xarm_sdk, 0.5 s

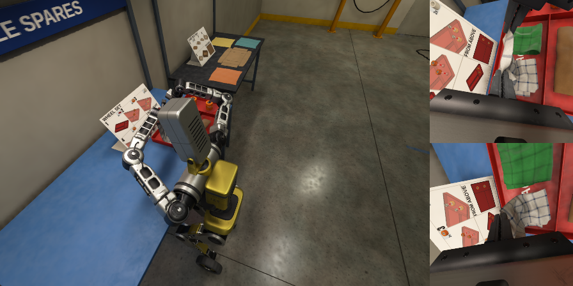R 437 -404 201, 46 -3 -89, -89 -2 -46, 2. L 436 -294 191, 35 -60 -72, -91 -2 -42, 3. Base. Camera -219 475 1005, 25 -63 -74, -93 -37 0
right.set_servo_cartesian([436.8, -403.6, 201.0, -152.7, -1.8, -89.9])
right.set_gripper_position(18)
left.set_servo_cartesian([436.0, -293.8, 190.6, -149.6, -33.8, -106.6])
left.set_gripper_position(27)
base.move(0.0, 0.0, 0.0)

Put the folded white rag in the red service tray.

right.set_servo_cartesian([464.5, -403.2, 177.7, -153.2, -1.6, -89.4])
right.set_gripper_position(25)
left.set_servo_cartesian([462.7, -292.7, 166.8, -149.0, -33.5, -106.9])
left.set_gripper_position(30)
base.move(0.1, 0.0, 0.0)
